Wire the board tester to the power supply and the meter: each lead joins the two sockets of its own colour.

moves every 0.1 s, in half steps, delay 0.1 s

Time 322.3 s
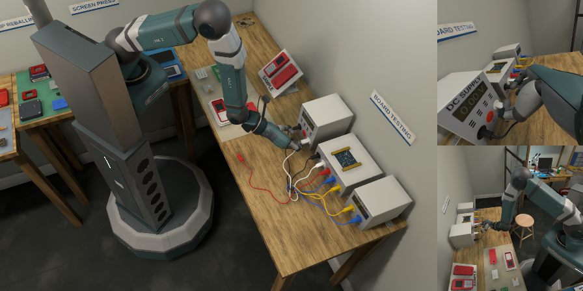C556 R559755432578553533537503407017t517524606i517570607m506543575e489643446

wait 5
R499500499
hold
hold
hold
Rt500499501i500501502
Rt501494509i499508511
Rt502482517i498522517
Rt499471516i498529514
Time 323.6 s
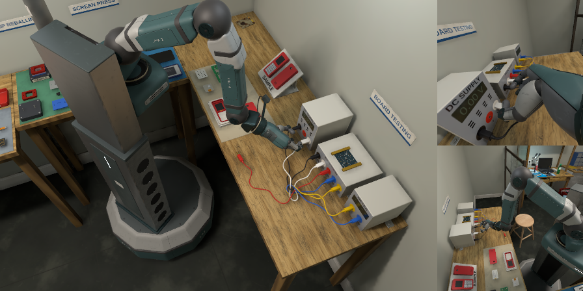C556 R559755431578553533537502407028t518518615i516579619m506544575e489643446

Rt498470508i500524506
Rt499481502i501513500
Rt499492500i501506499
Rt499496499i500503499
hold
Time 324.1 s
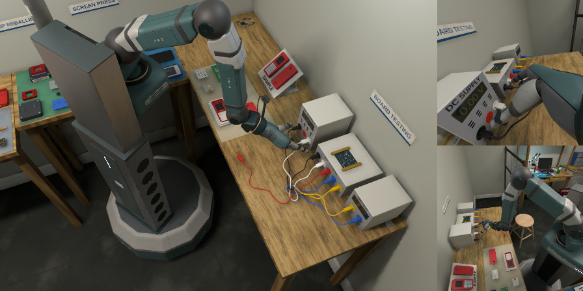C556 R559755431578553533537502407071t516489623i515605624m506544575e489643446

hold
R494500500493498502500t500514501i500490501
R486498498483494503500i500487501
R476496496470488505500t500514501
R467494497461484507500i500490500
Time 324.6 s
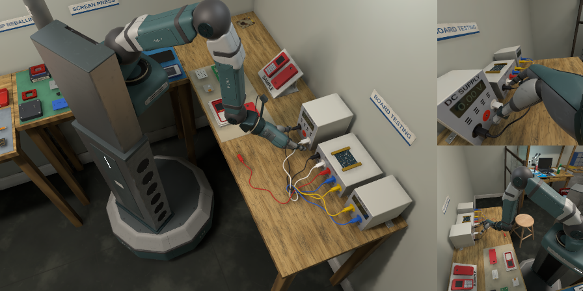C556 R556755431575558530542492409051t516502626i515591626m506544575e488642445

R462494497454482508500t500504499i500489500
R462492497448482508500t500510500i500489500
R462494500449482507500t500512500i500489500
R462496500448484506500i500489500
R460498498448486503500t500509500i500488500
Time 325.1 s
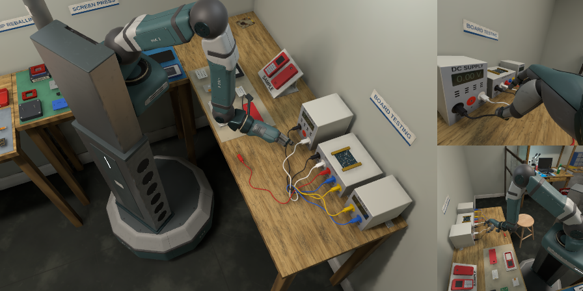C556 R545754429568573510557457430031t516514625i515576626m506544575e487641444

R462498500446486501500t500509500i500494500
R460500501446488501500t500509500i500495500
R460500501448490503500t500499499i500497499
R463500501449490510500t500509498i501486497m500500498
R463502501452490518500t499504500i499499500m500500499
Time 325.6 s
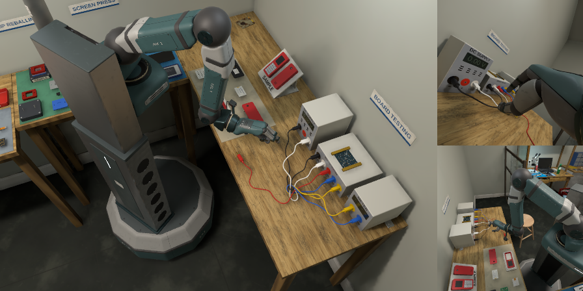C556 R534753428565573480565433464018t516521624i516565625m506544574e489646442

R463502501455490527500t499504500
R465502499458490532500t500499501i500504501m500500501
R466504498458488535500t500501500i500502500
R466506498460486536500i500501500
R465514499461484538500
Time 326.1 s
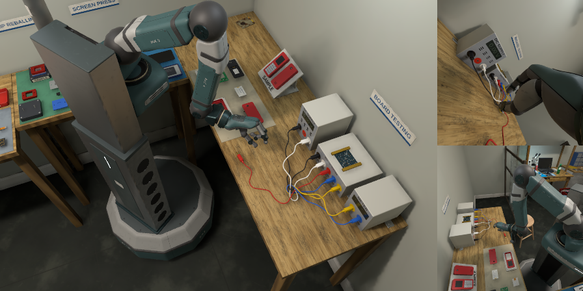C556 R524755427547577456585447498014t515526624i516566625m506544574e485640442

R463522498463484536500
R463530498464482538500
R465534497466480539500
R465536497467480538500
R466534498471480533500
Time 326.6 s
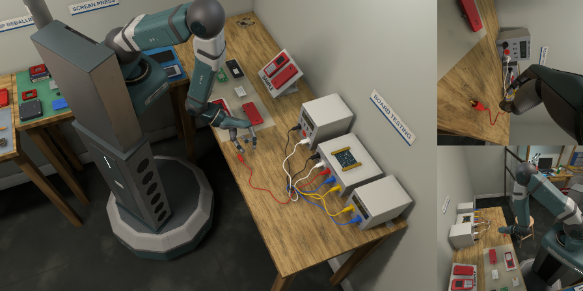C556 R514762425530571437595483526013t515527624i515566625m506544574e485640442

R474526498478484526500
R484516499486490517500
R492508500495494509500
R497502500
R500500500500500500500
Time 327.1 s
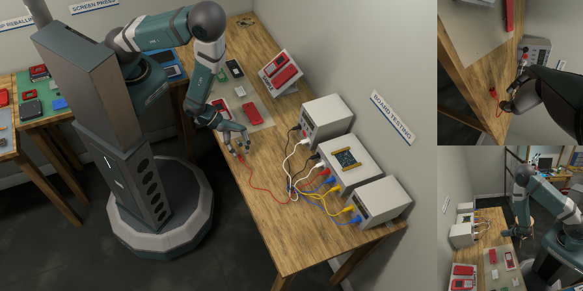C556 R510766425526568431593500536013t515527624i515566625m506544574e485641441

hold
hold
R500508500
R500518500
R500528500
R500532500
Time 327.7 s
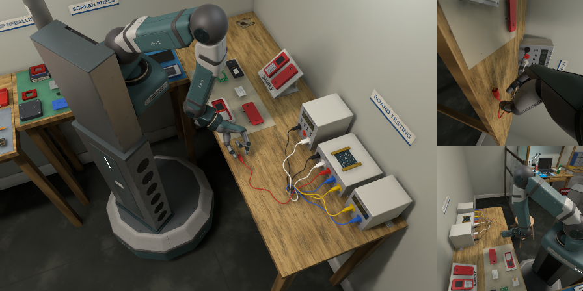C556 R510770425526568431593500535013t515527624i515566625m506544574e487645441

R500526500
R500516500t500504500i500495500
R500508500
Rt500504500i500495500
Rt500504500i500495500
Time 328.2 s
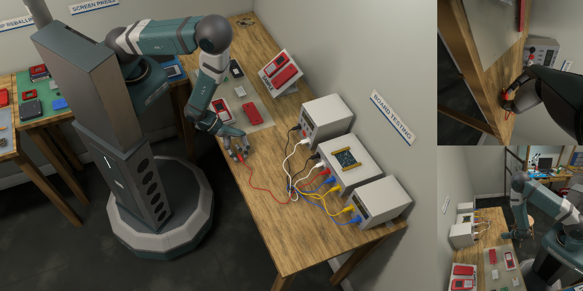C556 R510774425526568431594499535008t515530624i515562626m506544574e489650440

Ri501495500
Rt500503500i501494500
Rt500504500i501494500
Rt500499500i500498499
Rt500503499i500495498m500500499
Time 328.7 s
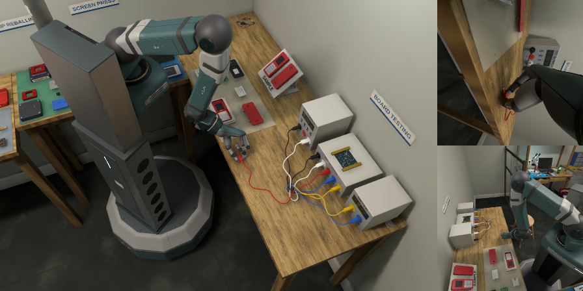C556 R510774425527568431594499535003t515533625i516557626m506544574e489650440

Rt500504499m500500497
hold
Rm500500497
Rm500500497
R501500499506504503500m500500497
R501498499513508504500
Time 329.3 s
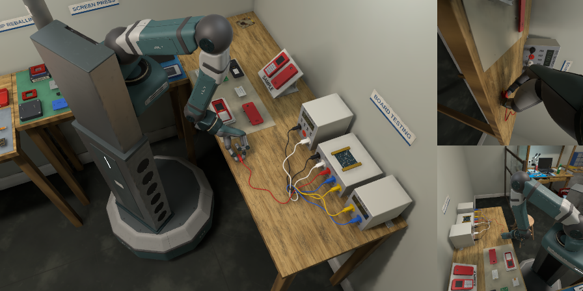C556 R510774425526568432594500535003t515533624i516556625m506544570e489649440

R503496497521514507500
R504496496530520509500
R507496496536526509500
R507496496537530508500
R506498494537532505500
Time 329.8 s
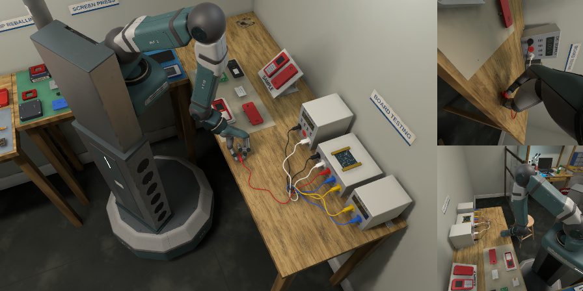C556 R510774425513583445598499521003t515533624i516556625m506544569e485640440

R506498494535534503500
R506500494533536501500
R506500494531536499500t502505498
R506500494530538498500
R504500493530540495500
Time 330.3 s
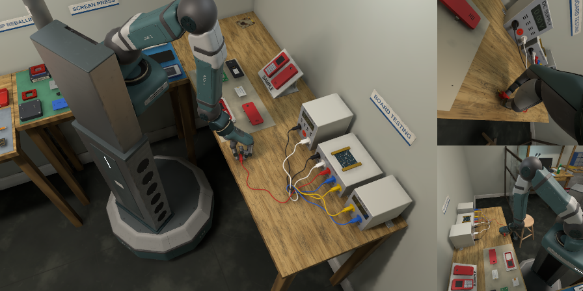C556 R511773424497596473599500489003t514533624i516556625m506544569e480634440

R504500493527540492500
R504500493525538491500
R503502494525538488500
R501502496524540487500
R501500496524540484500
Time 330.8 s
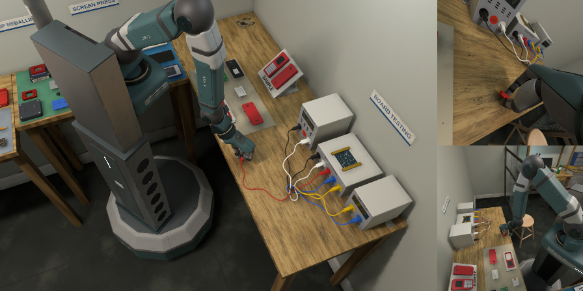C556 R512773424501600501587500450002t515533624i516556625m506544569e478633438

R501502496522540482500
R501502496521538481500
R500502497521538478500
R500502497519538477500
R503502497519536474500
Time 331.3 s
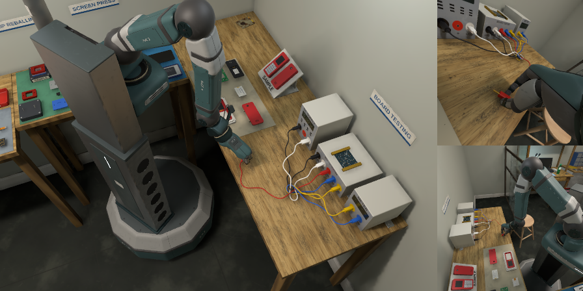C556 R513773424522596518563500422002t516533624i516556625m506544569e479637435

R503504497518534473500
R503504500518532470500
R503506500516530466500
R506506500516528463500
R506506500515526461500
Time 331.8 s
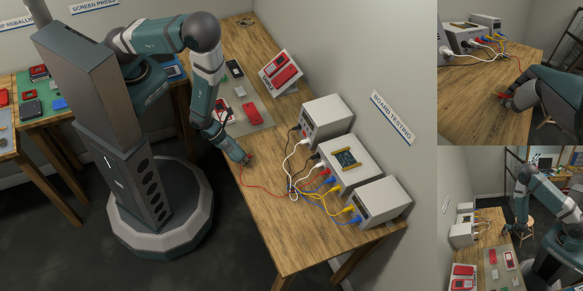C556 R515774423554581522537500407002t516533624i516556625m506544569e484647432

R508508500513522460500
R507508501512518459500
R510508501509514459500t500504499m500500499
R508506500508510469500t500505499i501496499
R506504500505506480500i501495499m500500498
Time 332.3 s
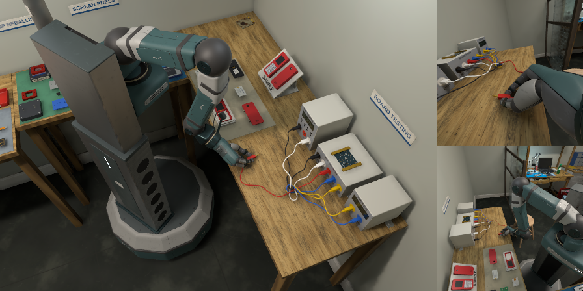C556 R519774423582554518520501402002t516533624i516556625m506544568e490665429

R503502500501502490500t500506499
Rt500504500i500496499
Rt500504499
R500500500500500500500m500500501
Rt500505498i501495498
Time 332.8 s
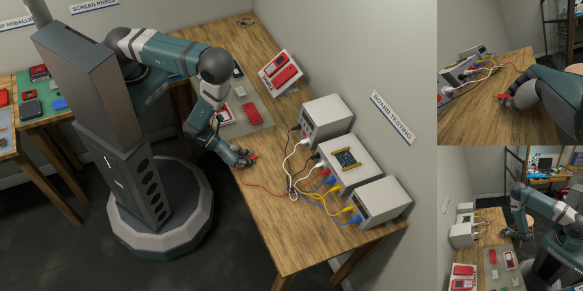C556 R519774423586548517519501402002t515533624i516557626m506544567e490667429

Rt500508498i501492497m500500499
Rt501508498m500500497
R500490500t501509498
R500480500m500500497
R500464500
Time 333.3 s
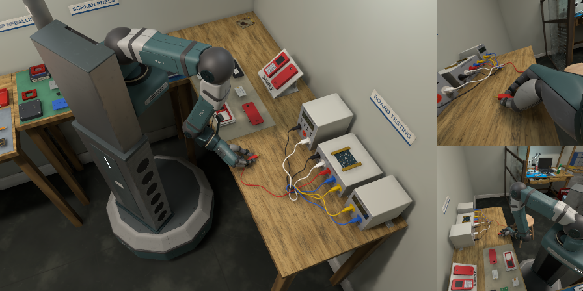C556 R519774423586548517519501402002t515534624i516556625m506544565e490666429

R500456500
R501460499
R500472500
R500486500
hold
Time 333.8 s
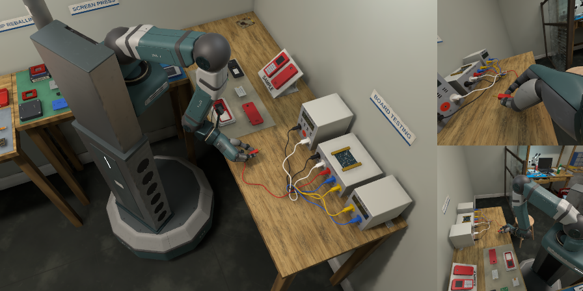C556 R519764423586548517519501402001t515534624i516556626m507544564e488656431

R500500500
hold
R501500501
R511496505506498503500
R526492514510496507500
R547486526519494515500
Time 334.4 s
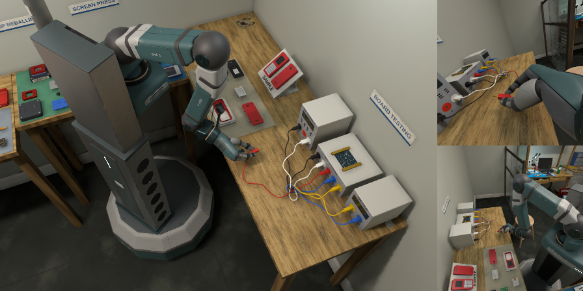C556 R521763424585549519519504402001t515534624i516556626m507544564e487652433

R569480535525492521500
R580480540527492523500i502491497m500501499
R582488539528494526500t501511496i502489496
R582496536526496528500t501513496i502487496
R577504532523498528500t501514495i502485494
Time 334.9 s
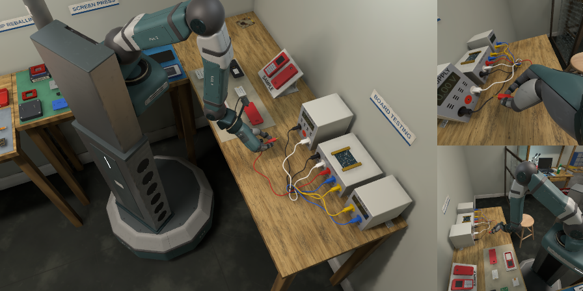C556 R540760434573558536522530407002t516534624i516556626m507545563e484635447

R566510524516498521500t501516495i503483494
R551514516509498514500t502517494i504482493
R538518509504498507500i503482493
R528518505t501512496i500487495
R518516504500498500500t502507498i497492497
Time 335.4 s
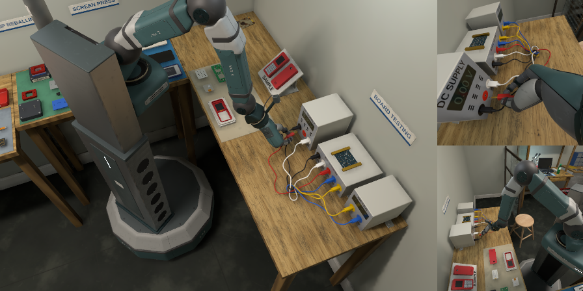C556 R554764439564563544518543412001t514535624i518556626m507545563e486637451

R511510503i501492497
hold
hold
hold
R508500500
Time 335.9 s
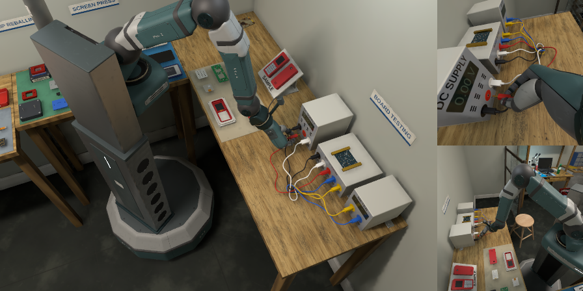C556 R557765440564563544519543412002t515534624i516556626m507545563e487639451

R516500501
R513500501
R504500501500500500500
R503500503
R506500503
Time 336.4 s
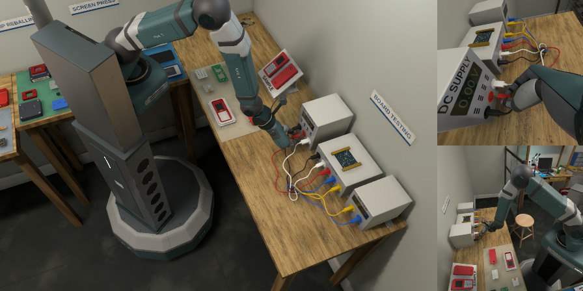C556 R559766440564563545519543412002t515534624i516556626m507545563e488640451

R507500501
R507500501500498500500
R506500503
R506500503
hold
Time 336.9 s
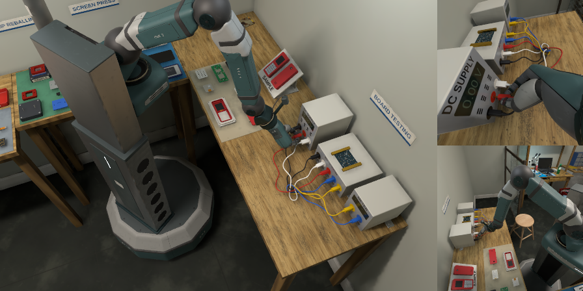C556 R560766441563563545520543412002t515534624i516556626m507545563e488640451

hold
hold
R501498501493492499500
R503498503484484496500
R500500503480482492500
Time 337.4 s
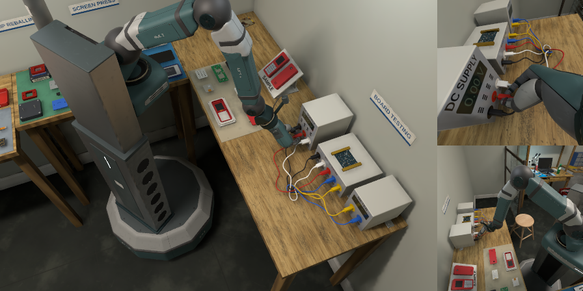C556 R561765441561565545525538411002t515534624i516556626m507545563e489640451

R500500503480484486500
R500500503481486485500
R502498504483488483500
R502500504483490481500
R502502504483490481500
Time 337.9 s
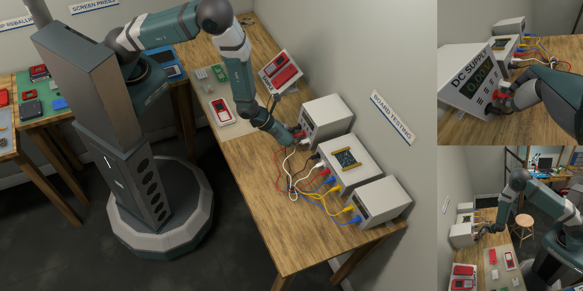C556 R561765441565564542541517410002t517534624i516556626m507545563e491644451

R503502503483492481500t500510497i502490497
R503500503485494481500t500512496i502489496
R504502504487496482500t500514495i502487495
R506502503491496483500t500515495i502485494
R507502504t501516494i503483493
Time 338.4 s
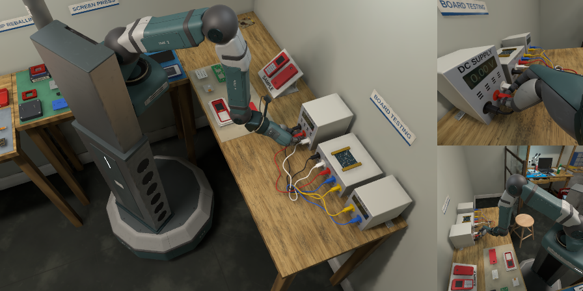C556 R561766441573558537547498412001t516535624i516556626m507545563e494651450

R509500505
R507500504
R507500504
hold
hold
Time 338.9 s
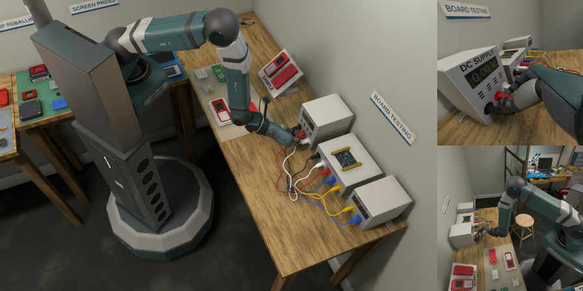C556 R562765442573557537547497412001t516535624i516556625m507545563e494652450

hold
R500500503
R496500502t500512496i502487495
Rt500504499i501496499
R497500503t500499500i500501500
Rt500498500i500502500
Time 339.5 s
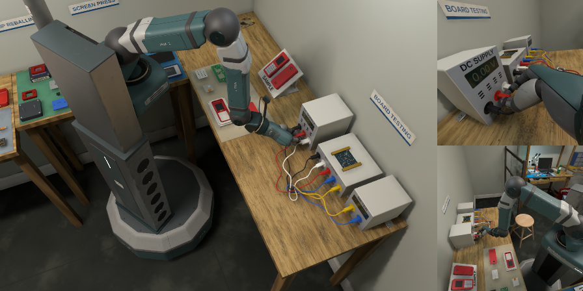C556 R562765442573557537547497412003t517534624i516557626m507545563e494652450

hold
hold
hold
R491502497506504500500
R484504493513508501500
R481506493517510500500
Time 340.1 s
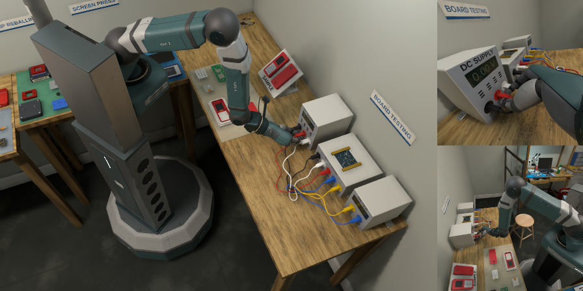C556 R561766442574556538546499411005t517533624i516559626m507545563e494652450

R484506493517512500500
R490506496511508500500
Rt499501500i499502500m500500502
Rm500498504
R500500500500500500500m500498508
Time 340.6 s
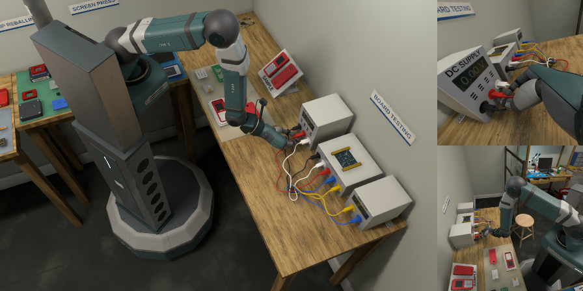C556 R558767440576552539540509409005t516533624i516559626m507545564e494652449

Ri500501500m500499504
R500498500t499500501m500500502
R500496500t499503501i501494500m500500505
hold
Rt500505500i501494500
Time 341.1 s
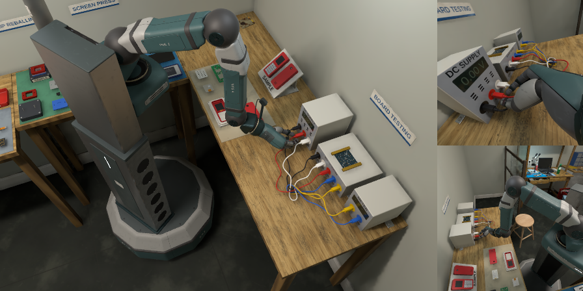C556 R558766440576552539540509409002t515534625i516559626m507543571e494652449

Rt500506499i501493499
Rt500502499i500497499
Rt501507498i501492498m500500499
Rt501511497i502488496m500500497
Rt501514496i502486495
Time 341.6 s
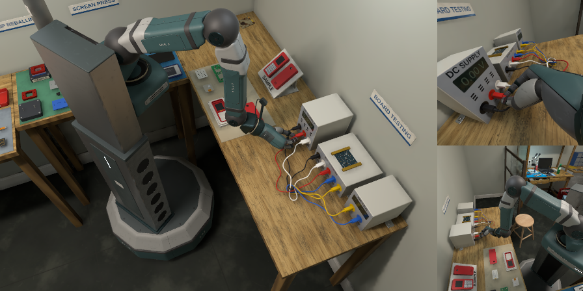C556 R558766440576552539540509409000t515537625i516554626m507543573e494652449

Rm500500497
Rt501514496i502486495m500500497
Rt501514495m500500497
Rm500500497
hold
Ri503485494m500500497
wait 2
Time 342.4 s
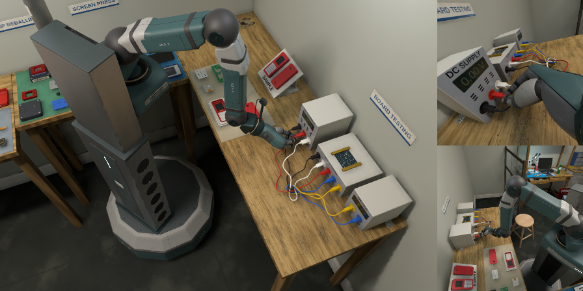C556 R558766440576552539540509409000t515538625i517554626m507543566e494652449

Rt501515495i502485494m500501498
Ri502484494m500501498
Rm500501498
hold
hold
R503500503
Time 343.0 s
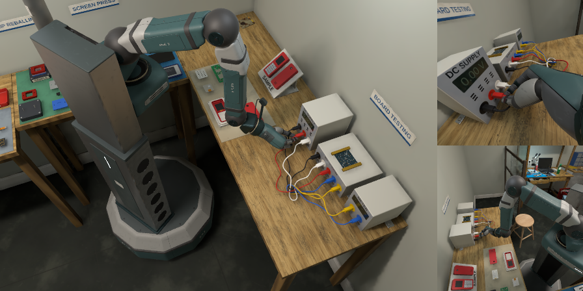C556 R558766440576552539540509409000t515539625i517554626m507545563e494652449

R506498503
R507498504
R510500504500498500500
R511500505
R511500505
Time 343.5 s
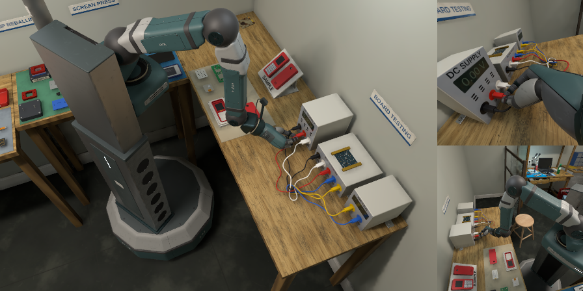C556 R559766440576552539540510409000t515539625i517554626m507545563e494652449

R514498505
R516498507
R514500505
R514500505
R516500507
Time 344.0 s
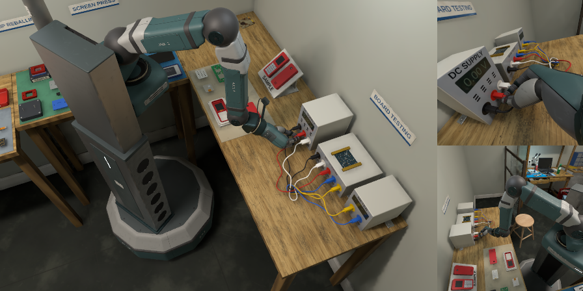C556 R560766441576552539540510409000t514538625i517554626m507545563e494652450

R517500508499498499500
hold
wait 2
R507500504
R500500500501500499500i502485494
R499500501t502510496i501490496m500500502
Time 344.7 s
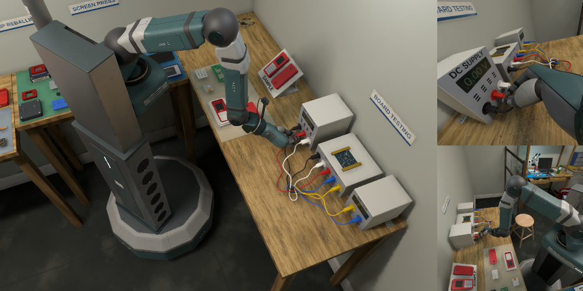C556 R560766441576552539540510409000t514538625i516554626m507545563e494652450

R500500503500500500500t501501499i500500499m500500506
Rt501495499i500506499m500499510
Rt500494500i499507499
R500500500t500494500i499507499
Rt500497500i499505500m499500502
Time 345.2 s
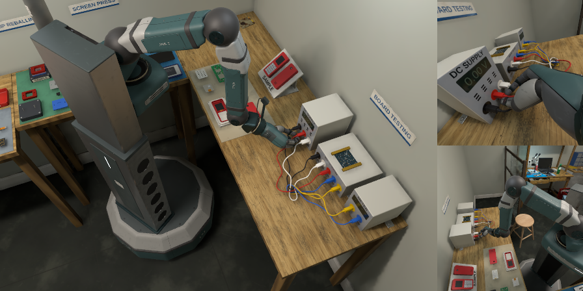C556 R560766441576552539540510409004t515533624i516560625m507544573e494652450

R500500500i500501500
R499498501t500501500
R493492499
R484482493500502500500i500499501
R473460485500504500500
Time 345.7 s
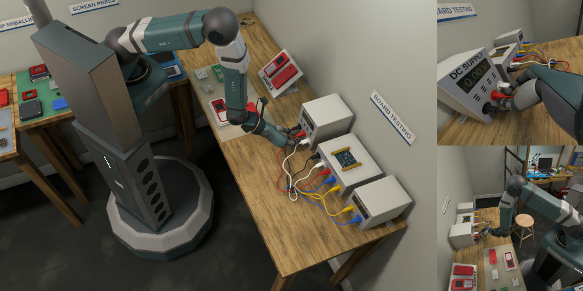C556 R558765441576552539540509409005t515533624i516561625m506544574e494651450

R461444483500506500500
R463446484500506500500
R470458488500504500500
R484476493
hold
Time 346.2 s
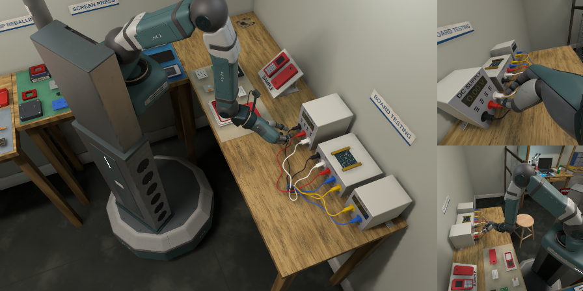C556 R550752436578552535536509407004t515533624i516560626m506544574e486638448

hold
hold
R507500487499502501500
R515500473497502503500
R526502453493502504500
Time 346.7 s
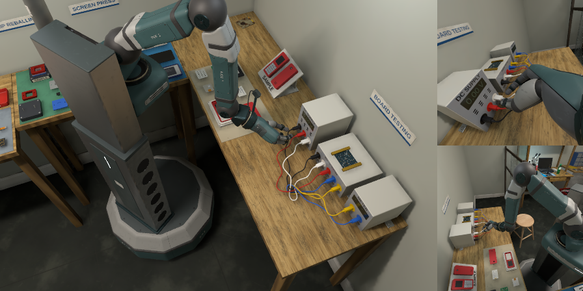C556 R551753434578553534535509407004t515533624i516560626m506544574e486638447

R534502436490504507500
R536504427490504510500
R535508428490504510500
R532512434490502507500
R530514437490502507500
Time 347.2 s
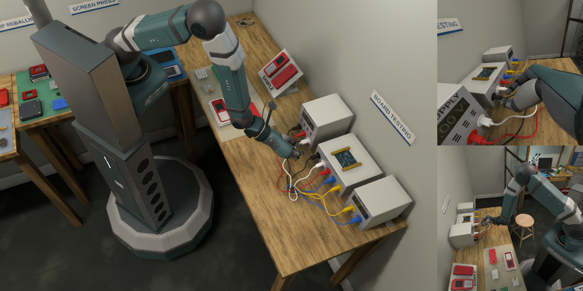C556 R561755416574561527532503405004t515533624i516560626m506544574e485641440

R527514443493502507500
R523514447494502506500
R519512460494502506500
R512506473
R502502486
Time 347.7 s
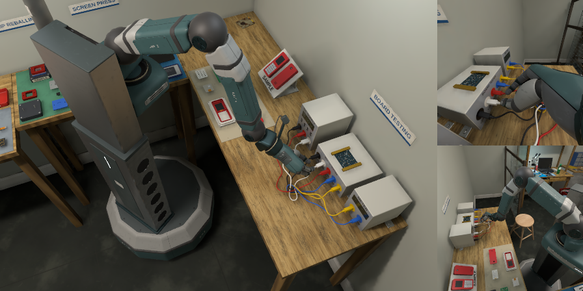C556 R567758405571566523531500405004t515533624i516560626m506544574e486645436

R500500494
hold
hold
R490492496t500494500i499506499
R479482493500502500500t500483500i499518499
R463468487500504500500t500476500i499525500
